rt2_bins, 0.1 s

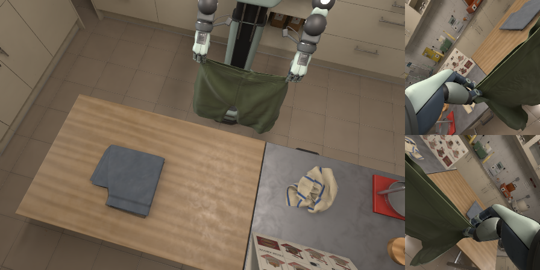R 546 -151 366, -1 0 -100, 100 -1 -1, 0, tips 13 32 105, 18 43 106, 3 41 106, -11 38 102. L 549 192 368, 0 0 -100, -100 1 0, 0, tips 18 -38 104, 19 -46 107, 4 -32 101, -10 -38 102. Base. Camera 1171 -28 1142, -37 -6 -93, -23 97 3

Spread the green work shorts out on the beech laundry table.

0 128 128 126 128 128 128 255 128 128 128 128 128 128 128 128 128 128 128 128 128 128 127 128 128 128 255 128 128 128 128 128 128 128 128 128 128 128 128 128 128 128
